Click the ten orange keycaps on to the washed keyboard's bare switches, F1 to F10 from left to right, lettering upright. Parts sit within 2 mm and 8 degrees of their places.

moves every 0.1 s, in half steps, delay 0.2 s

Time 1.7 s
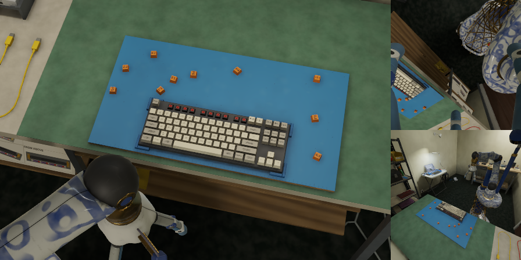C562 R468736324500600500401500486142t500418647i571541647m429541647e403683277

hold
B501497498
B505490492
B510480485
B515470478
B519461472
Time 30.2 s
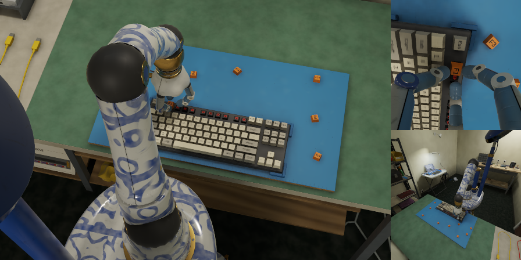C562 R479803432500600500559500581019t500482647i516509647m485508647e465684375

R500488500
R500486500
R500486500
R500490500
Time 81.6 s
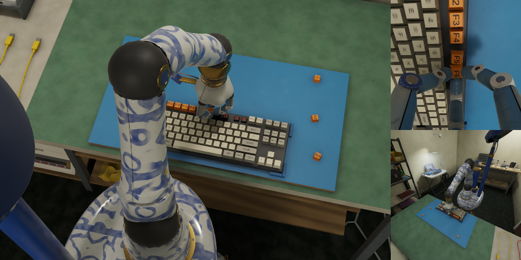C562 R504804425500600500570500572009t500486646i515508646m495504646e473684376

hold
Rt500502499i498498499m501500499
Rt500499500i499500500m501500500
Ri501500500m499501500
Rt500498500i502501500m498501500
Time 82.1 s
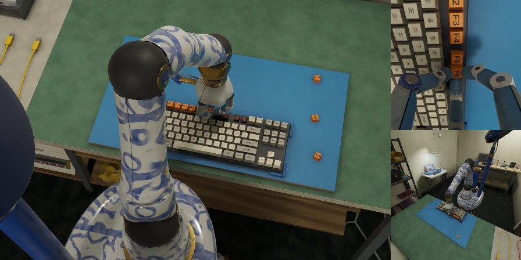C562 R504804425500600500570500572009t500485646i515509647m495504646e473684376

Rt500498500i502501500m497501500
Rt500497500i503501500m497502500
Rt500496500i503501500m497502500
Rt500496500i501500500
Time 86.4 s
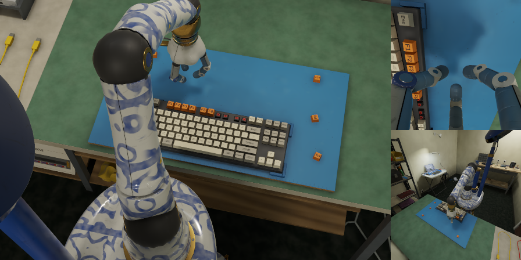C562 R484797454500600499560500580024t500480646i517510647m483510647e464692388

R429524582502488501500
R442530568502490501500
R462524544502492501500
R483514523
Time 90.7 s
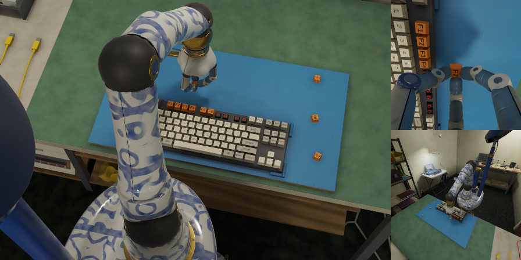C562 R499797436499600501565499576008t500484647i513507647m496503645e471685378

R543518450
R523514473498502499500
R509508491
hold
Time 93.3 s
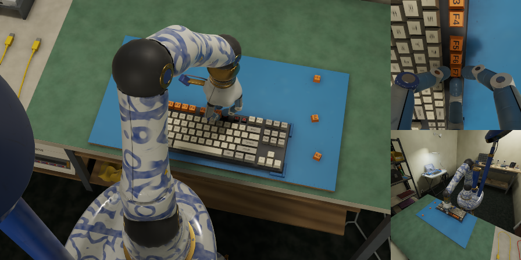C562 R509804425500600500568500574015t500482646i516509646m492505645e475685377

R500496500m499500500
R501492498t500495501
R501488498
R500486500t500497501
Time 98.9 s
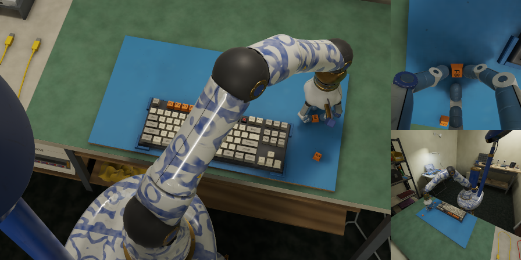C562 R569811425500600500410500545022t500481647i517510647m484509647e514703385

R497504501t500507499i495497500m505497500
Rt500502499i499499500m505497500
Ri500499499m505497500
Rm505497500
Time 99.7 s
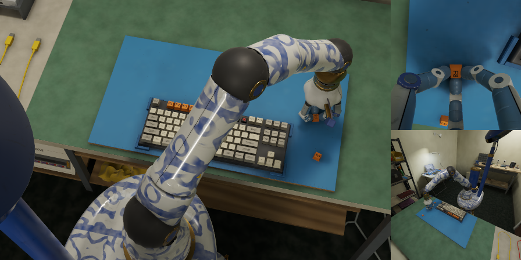C562 R569811425500600500410500545009t500483647i513508647m494503646e514703385

R487492500500512500500i496496498
R467476500502530501500
R440456496500558500500i496495498
R416448496499582502500
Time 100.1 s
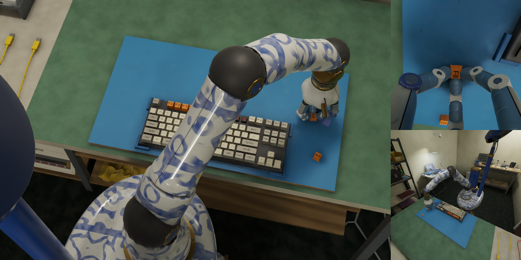C562 R565809425500600500416500555008t500485647i512509647m494504646e511700385

R401448496499596502500
R396462496499602502500
R394480495499602502500
R394492495497602501500
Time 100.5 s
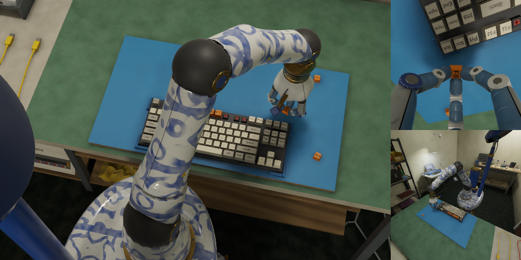C562 R545798425501600501471499596008t500485647i512508647m494504646e493689380

R393498497497604501500
R402506496499596502500i496494497
R418516495499580502500
R443518495499556502500e469498501
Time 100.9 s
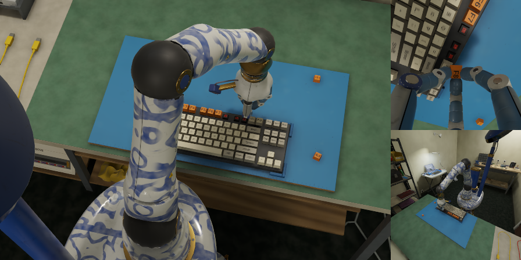C562 R520799424501600500552499585008t500485647i512508647m494504646e480684375

R470514499499530502500
R489508499499512502500
R498504499i496494497m501500500
hold
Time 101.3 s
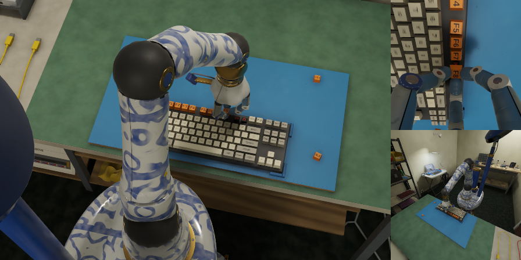C562 R514801423500600500569500573008t500485647i512508647m494504646e475684376

hold
hold
R502504501502496501500
R502508501500494500500
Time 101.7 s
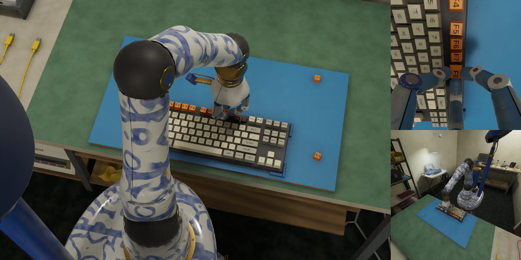C562 R514801423500600500569500573009t500485647i512508647m494504646e475684376

R503510499500496500500
R502508501
R500506500
hold
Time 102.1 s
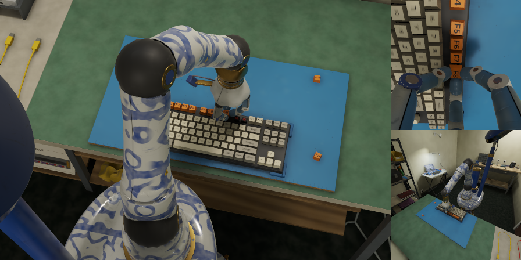C562 R514804423500600500567500575009t500485647i512508647m494504646e476685377

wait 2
Rt500502499i498497499m501500500
Rt500501500i499500500m501500500
Rt500499500i501500500m499501500
Rt500498500i502501500m498501500
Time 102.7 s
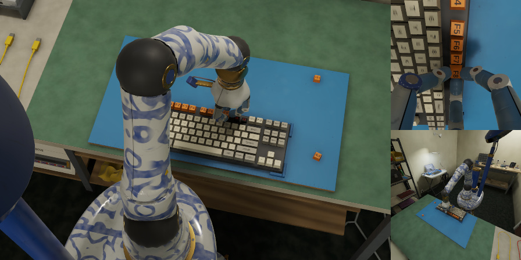C562 R514804423500600500567500575009t500484647i513508647m494504647e476685378

Rt500497500m497502500
Rt500497500i503501500m497502500
Rt500496500m497502500
Rt500495500
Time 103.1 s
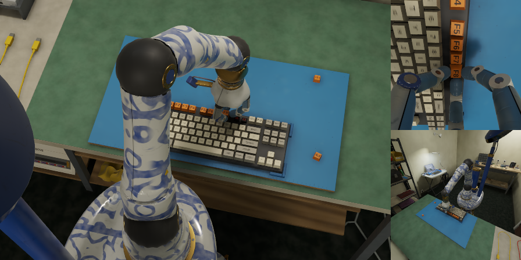C562 R514804423500600500567500575014t500482647i515509647m492505646e476685378

Ri500500499
Rt500495501
hold
R501496498
R501492498
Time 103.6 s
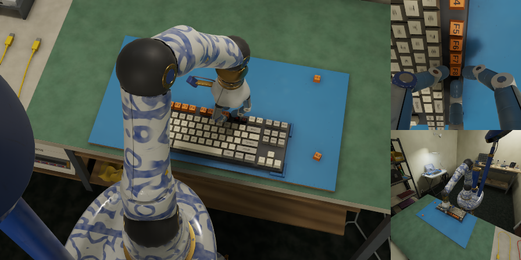C562 R514804424500600500567500575017t500480646i516510646m490507646e476685378

R498488499t500496502
R498486499t500498501m499500500
R500486500t500504499m495502500
R502490501t500505499
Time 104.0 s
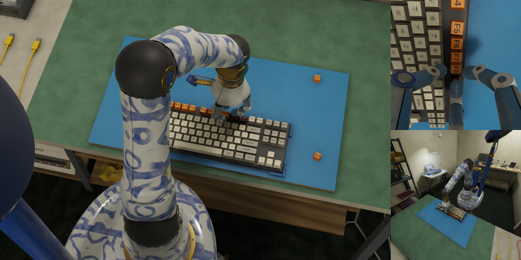C562 R514801423500600500567500575020t500476648i516510646m489507646e476684376

Rt500505499i500499500
hold
hold
R502500505
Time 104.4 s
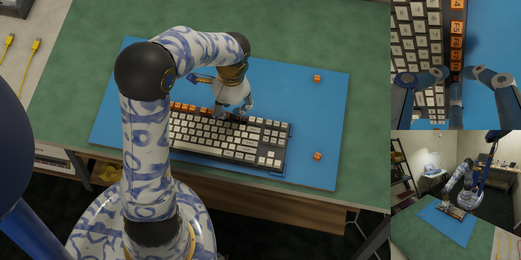C562 R514800423500600500567500575020t500482647i516509646m485509646e476684375

R503500512
R504504515
R504508515
R502512510
R501514503
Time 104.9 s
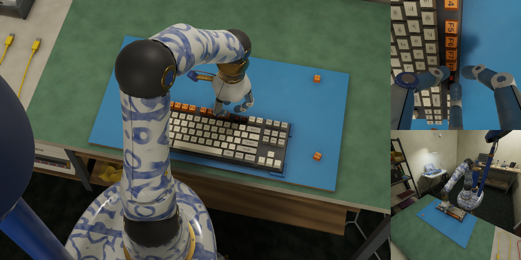C562 R515801426500600500567500575020t500482647i516509646m485509646e476685378

R500514500
R500514500
R502518501
R502520501
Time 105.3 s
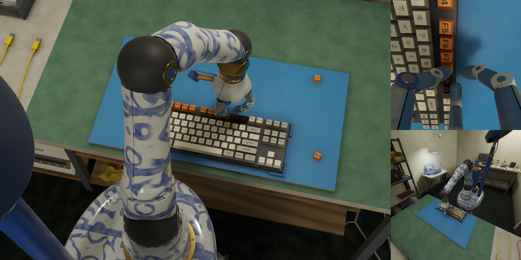C562 R515803427500600500567500575019t500483645i516509646m485509646e476686380

hold
Rt500496503
R505518504t500496504
Rt500495504
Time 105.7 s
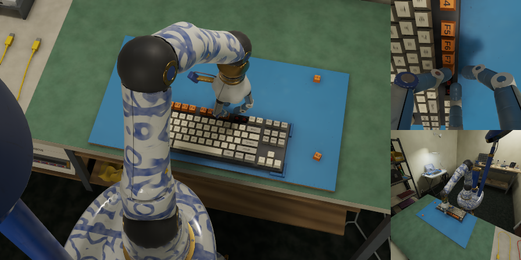C562 R514804426499600499567501575018t500485644i516509646m485509646e477686380

R503516504t500492504i502501500m498501500
R503502504t500492504
R503488504t500491504
R504482502
R512480503t500498500
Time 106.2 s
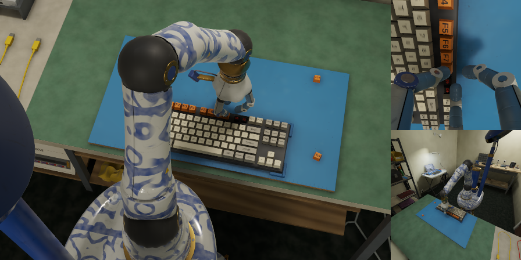C562 R515802427499600499567501575024t500478648i517510646m483510646e477686379

R535480514t500503498
R562482527500502500500t500504498
R590488540
R610496547500502500500
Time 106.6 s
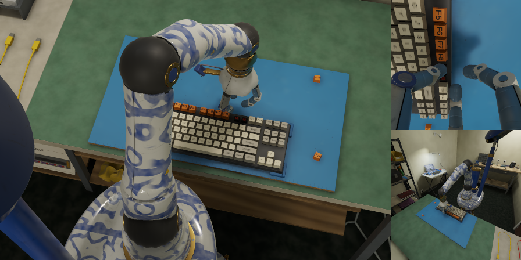C562 R523798430500600500567500574025t500478647i517510646m483510646e479687381

R619502549t500501500
R620502550501502498500
R619506551
R618514551503502499500
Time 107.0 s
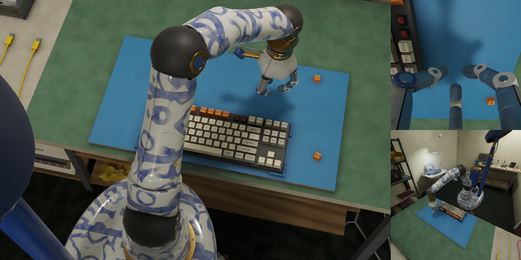C562 R548797440499600499568501573024t500480647i517510646m483510646e492699394

R608524544
R591530536504502497500
R561526526
R531516514
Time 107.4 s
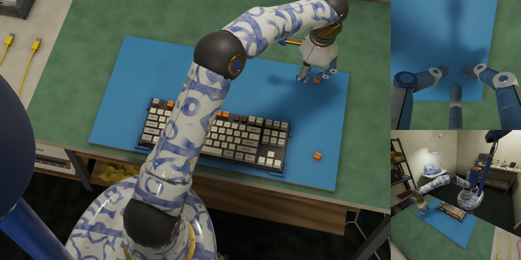C562 R571802450499600499569501572024t500480647i517510646m483510646e510717403

R511506505
hold
hold
R500500500500500500500
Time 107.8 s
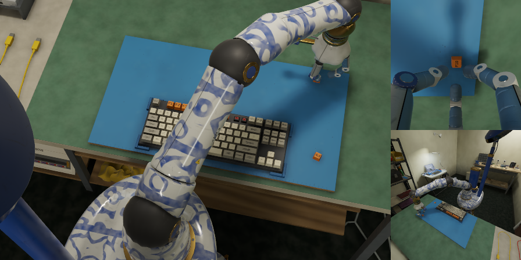C562 R575804452500600500569500572024t500480647i517510646m483510646e513721403

hold
hold
R500512500
R499524502
R499528502
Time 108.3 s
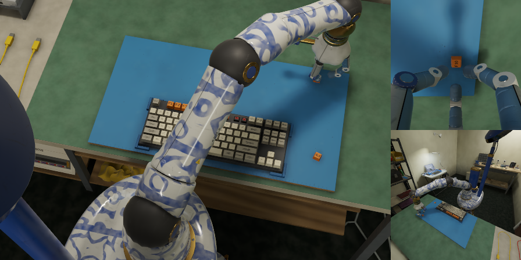C562 R575805452500600500569500572024t500480647i517510646m483510646e513722404

R498524499
R498518499
R500512500
R500506500
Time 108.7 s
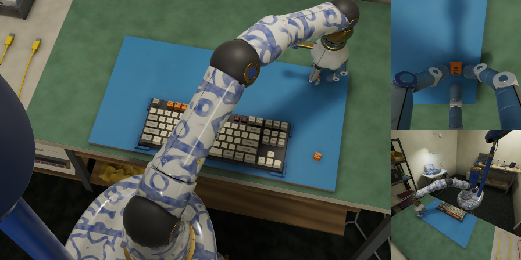C562 R575811452500600500569500572024t500480647i517510646m483510646e514724405

hold
hold
Rt500505500i496498500m504498500
hold
Rt500505500i496498500
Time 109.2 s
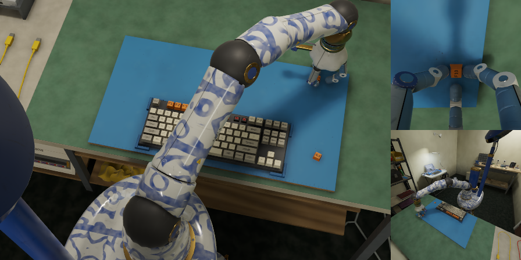C562 R575811452500600500569500572023t500480647i517510646m483510647e514724405

Rt500506499i496498500m504497500
Rt500507499i496498500m504498500
Rt500503499i500499500m504498500
Ri501500500m504497500
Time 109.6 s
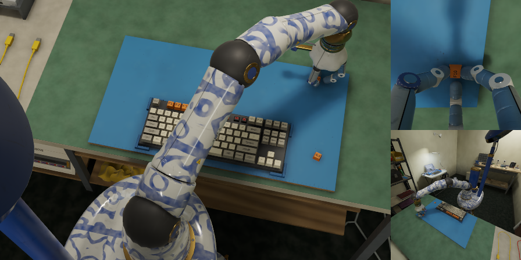C562 R575811452500600500569500572015t500483648i513508647m488507647e514724405

Rm504497500
Rm504497500
Rm505498500
Rt500504498i497498498m502499498
